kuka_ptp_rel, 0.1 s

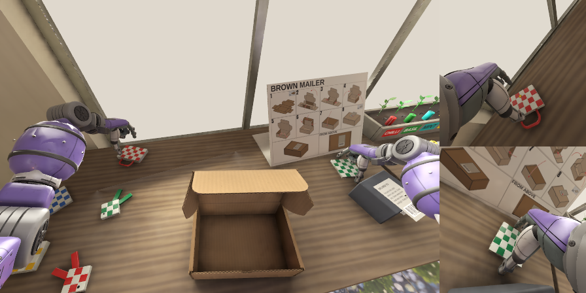R joints 53 45 -9 59 58 -56 -25, 567 -490 12, 0 0 -100, 100 7 0, 71, tips 15 -11 123, 15 105 124, 6 43 75, -10 40 66. L joints 67 32 -13 63 45 -67 -20, 645 349 71, 1 0 -100, -97 24 -1, 52, tips 15 -1 124, 15 -93 125, 6 -44 74, -10 -40 66. Torso joints 444. Base. Head -1 45. Camera 162 -1 531, 71 -1 -71, -1 -100 0

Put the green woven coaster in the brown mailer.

R: PTP_REL {A1 0.04, A2 -0.02, A3 -0.01, A4 -0.06, A5 0.00, A6 0.00, A7 -0.03}
R: GRIP(53.2)
R: SET_thumb({thumb_x 0.0, thumb_y 5.0, thumb_z 0.0})
R: SET_index({index_x 0.0, index_y -5.0, index_z 0.0})
L: GRIP(52.4)
